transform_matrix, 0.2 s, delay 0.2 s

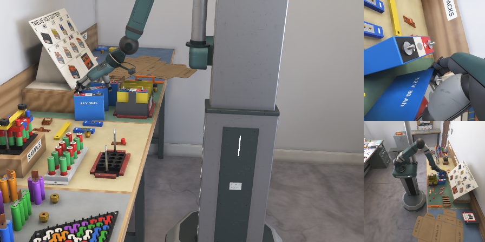R 2 573 905, 31 23 -92, -53 84 4, 96, tips 15 -8 123, 20 112 119, 4 111 122. Base. Camera -1572 186 1431, 93 2 -37, 4 -100 4
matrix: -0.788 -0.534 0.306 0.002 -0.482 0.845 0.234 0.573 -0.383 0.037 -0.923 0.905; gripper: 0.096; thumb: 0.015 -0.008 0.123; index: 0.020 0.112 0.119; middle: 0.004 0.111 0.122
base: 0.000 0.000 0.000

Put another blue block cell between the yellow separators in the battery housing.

matrix: -0.786 -0.535 0.310 0.003 -0.483 0.844 0.231 0.574 -0.386 0.032 -0.922 0.938; gripper: 0.090; thumb: 0.017 0.033 0.123; index: 0.020 0.085 0.125; middle: 0.004 0.091 0.124
